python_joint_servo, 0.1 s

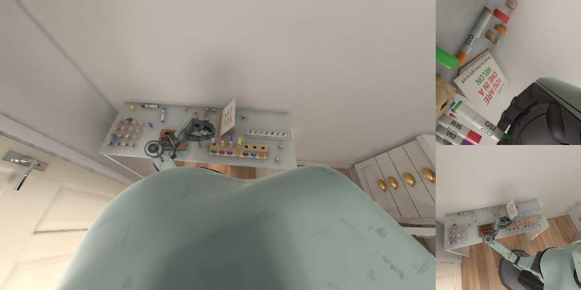R joints -6 2 111 -90 -97 -18, 419 -214 150, -60 -80 -8, 80 -60 3, 9, tips 19 41 149, 31 69 150, 9 69 150, -13 52 68. Torso joints 628. Base. Head -33 62. Camera 84 -35 739, 39 -25 -88, -54 -84 0
arm.servo_j([-0.110, 0.031, 1.934, -1.575, -1.690, -0.323])
arm.gripper.move(0.009)
arm.move_thumb(0.019, 0.041, 0.149)
arm.move_index(0.031, 0.069, 0.150)
arm.move_middle(0.009, 0.069, 0.150)
arm.move_ring(-0.013, 0.052, 0.068)
torso.move(0.628)
base.move(0.000, 0.000, 0.000)
head.move(-0.576, 1.084)

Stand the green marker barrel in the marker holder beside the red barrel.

arm.servo_j([-0.110, 0.024, 1.880, -1.602, -1.689, -0.327])
arm.gripper.move(0.000)
arm.move_thumb(0.021, 0.061, 0.142)
arm.move_index(0.029, 0.059, 0.146)
arm.move_middle(0.008, 0.059, 0.146)
